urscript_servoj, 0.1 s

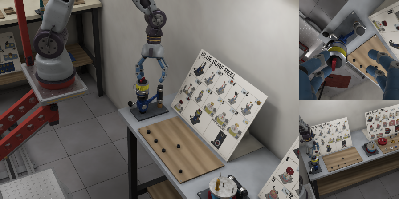R joints 28 20 125 -18 39 28, 588 -242 187, -14 -15 -98, 75 -66 0, 74, tips 19 -45 147, 18 46 147, -18 45 146, -18 -46 147. Torso joints 481. Base. Camera -119 -1538 1105, 39 72 -58, 88 -47 1
servoj([0.4943, 0.3450, 2.1863, -0.3223, 0.6868, 0.4865])
rq_move(104)
set_thumb([0.019, -0.045, 0.147])
set_index([0.018, 0.046, 0.147])
set_middle([-0.018, 0.045, 0.146])
set_ring([-0.018, -0.046, 0.147])
set_torso([0.481])
set_base([0.000, 0.000, 0.0000])

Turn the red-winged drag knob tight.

servoj([0.5238, 0.3261, 2.2115, -0.2774, 0.6594, 0.4237])
rq_move(121)
set_thumb([0.019, -0.040, 0.141])
set_index([0.018, 0.041, 0.142])
set_middle([-0.018, 0.039, 0.140])
set_ring([-0.018, -0.047, 0.147])
